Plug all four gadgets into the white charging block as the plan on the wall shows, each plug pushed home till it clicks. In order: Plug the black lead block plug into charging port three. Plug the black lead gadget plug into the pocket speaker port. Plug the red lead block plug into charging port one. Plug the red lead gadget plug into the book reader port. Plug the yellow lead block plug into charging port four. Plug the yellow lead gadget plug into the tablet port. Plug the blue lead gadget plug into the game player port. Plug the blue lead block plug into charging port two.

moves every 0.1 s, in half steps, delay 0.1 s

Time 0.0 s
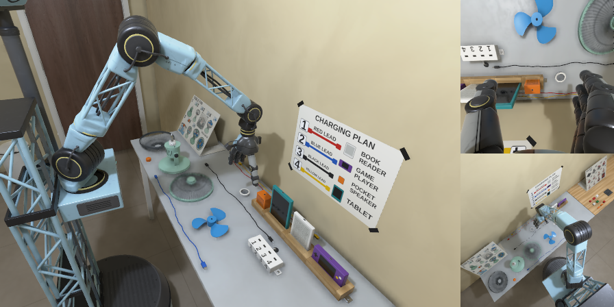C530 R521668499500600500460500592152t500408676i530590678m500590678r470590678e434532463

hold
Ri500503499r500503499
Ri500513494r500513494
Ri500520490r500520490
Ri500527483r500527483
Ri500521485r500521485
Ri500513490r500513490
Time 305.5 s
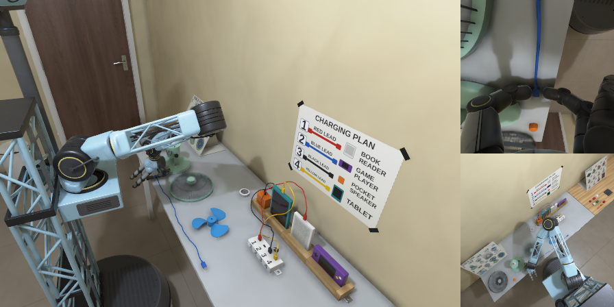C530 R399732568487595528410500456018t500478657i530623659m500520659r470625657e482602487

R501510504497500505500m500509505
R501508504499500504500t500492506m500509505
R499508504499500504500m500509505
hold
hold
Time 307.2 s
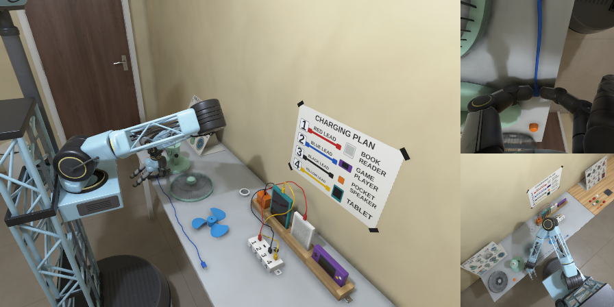C530 R399732569484595526410496456009t500481656i530619662m500513659r470622659e482601488

Rt500503500i500494504m500495498r500492506
Ri500496503m500495498r500492505
Ri500499500r500492505
Rt500505500i500502498m500493497r500492505
R500502498t500508498m500488494r500492505
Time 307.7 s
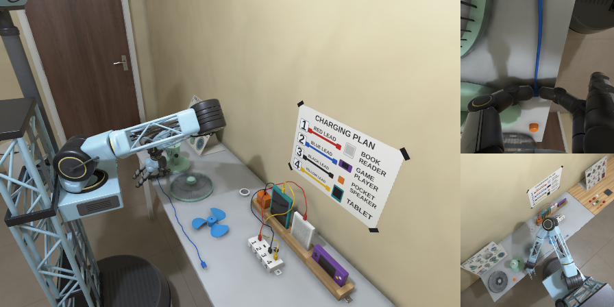C530 R399732569484595526410497456008t500481656i530607671m500512659r470608669e482601488

R500496498t500509497i500495503m500486492r500492505
R498490498t500510496i500492504m500485492r500493504
R498482500t500508497i500493504m500486493r500495503
R500476500t500505498i500494503m500491496r500496502
R500474500t500504499i500494503m500493497e496480489
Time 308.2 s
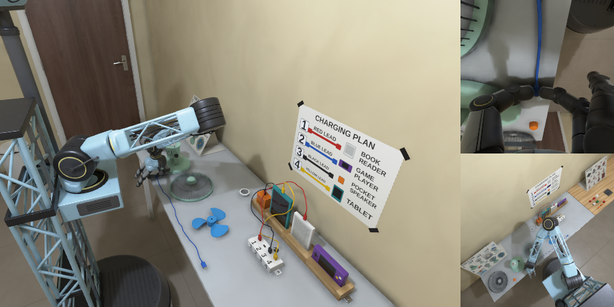C530 R399729569483595526410496456007t500483657i530601674m500512660r470598675e481597487

R500472500t500504498r500499500e494478489
R500472500r500499500
R500476500t500506497i500498501m500492496r500499500
R500482500
hold
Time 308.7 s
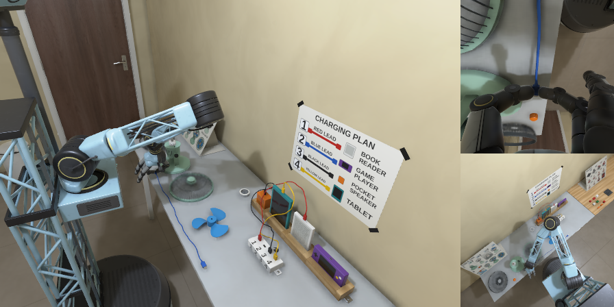C530 R399722569483595526410496456006t500482658i530595676m500512660r470595676e479591484

R500498500
hold
hold
R512476489500498500500
R524448479500496498500
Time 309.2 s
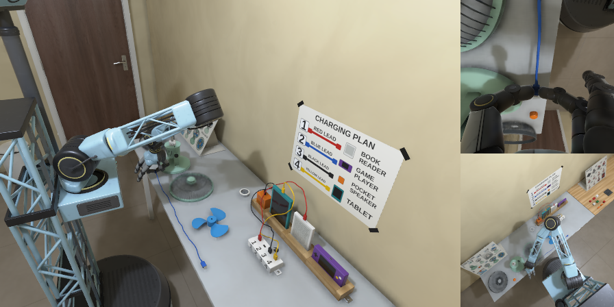C530 R400720568483595525411496456006t500483658i530595677m500512660r470595676e478588482

R534424466499492496500r500499500e466412427
R539412463499490496500t500507496m500490495e460414408
R543410460499490496500t500508496m500488494e459426396
R545410460499490496500t500510495m500486492e464448389
R545412460498490498500t500511494m500484491e461454392
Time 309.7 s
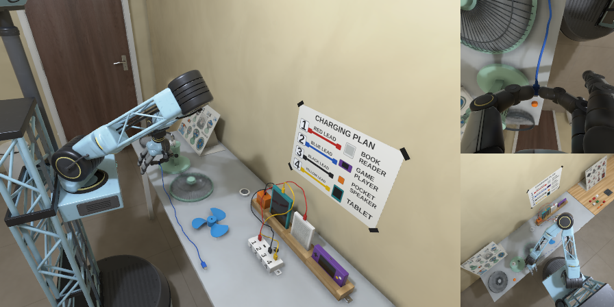C530 R411696558485596524414499448006t500483658i530595677m500512660r470594676e468567457

R546414457498488498500t500511493m500483490e457462395
R548418457497486497500e454468397
R552420454497486497500e462488396
R553420452497486497500
R556420447497484497500
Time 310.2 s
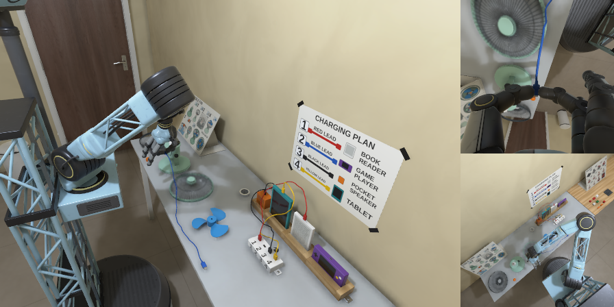C530 R424674546485597521421501438006t500483658i530595677m500512660r470594676e457561429

R558422447497482497500
R560424444497482497500
R563426442497480497500
R565428441497480497500
R567432439496480499500
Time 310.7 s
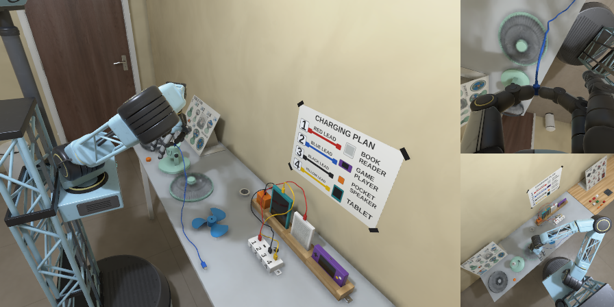C530 R440653531485597517434503425006t500483658i530595677m500512660r470594676e449567405

R567434439495478497500
R566436437495476497500e489528457
R566436437495478497500e491528465
R570440436495478497500
R570444434497476495500
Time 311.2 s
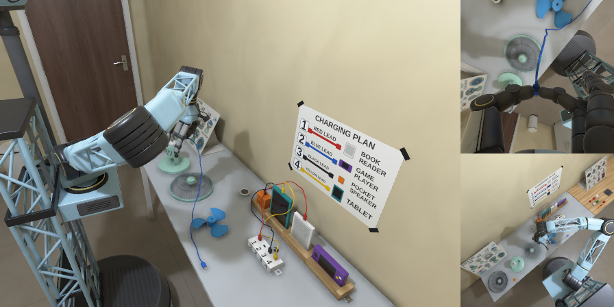C530 R458635514485598512451503413006t500483658i530595677m500512660r470594676e446575393

R571448432496474493500
R572450427496474491500
R574456427496476491500
R574460425498474488500
R576466423498474488500e480506476
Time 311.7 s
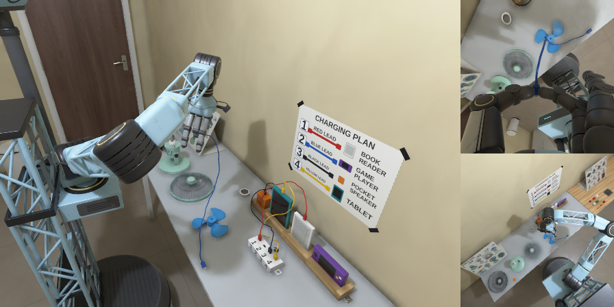C530 R478622495490599508474505404006t500483658i530595677m500512660r470594676e442581385

R575470421497474486500
R575474421497472484500
R577480418496472482500
R576486416496474482500
R572490415498474482500m500484491e490538471
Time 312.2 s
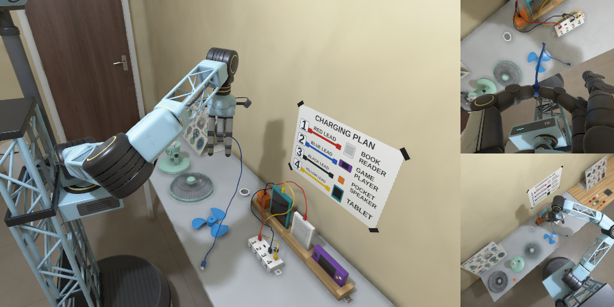C530 R498616473501600506500506400006t500483658i530595677m500512660r470594676e438586378

R572496413498474480500e487546466
R571504411500476480500
R567510410501478477500
R566518406501480477500
R562526405503482477500
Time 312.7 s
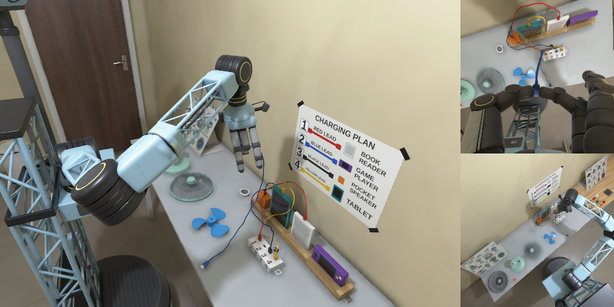C530 R517617450517598510524505403006t500483658i530595677m500512660r470594676e433599368

R558532406505484476500e466576454
R555538404507486474500
R553544405507488474500
R550546408507488474500
R550548408507488474500e460594468
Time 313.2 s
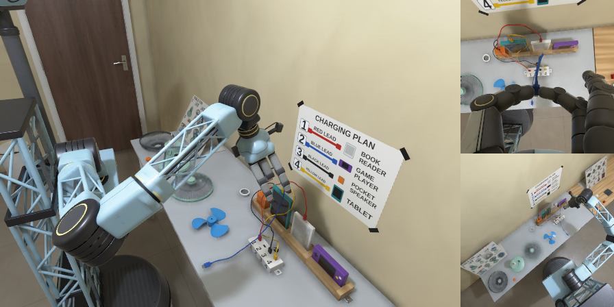C530 R532627425536591520539505408006t500483658i530595677m500512660r470594676e423619357

R549550406509490474500e459598472
R549554406509492476500
R548554408507494476500e466592485
R548554410507496476500e469590490
R548558410507498476500e472588496
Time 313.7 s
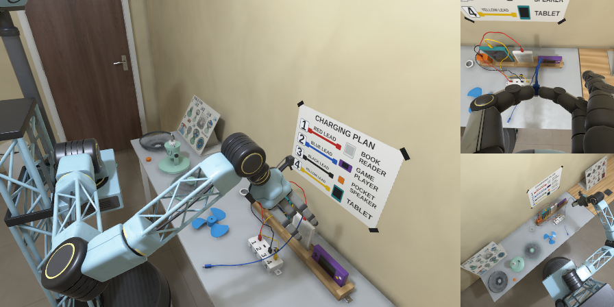C530 R545640401552580531548503412006t500483658i530595677m500512660r470594676e414643352

R548560410508498478500e478584501
R546560410510498478500e485580505
R546562410510500479500e490578510
R545562413510502479500e493574514
R546564417510502479500e499568516
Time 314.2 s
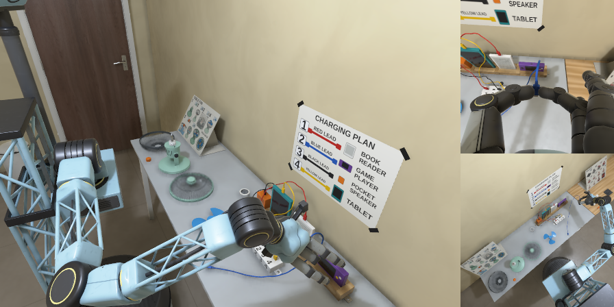C530 R558654378565565539550501413006t500483658i530595677m500512660r470594676e411663354

R545566415510502479500e504562520
R547566414510502481500e503538514
R547568414510504481500e504518507
R548568416510504479500e507506505
R552574438510502478500e514508509
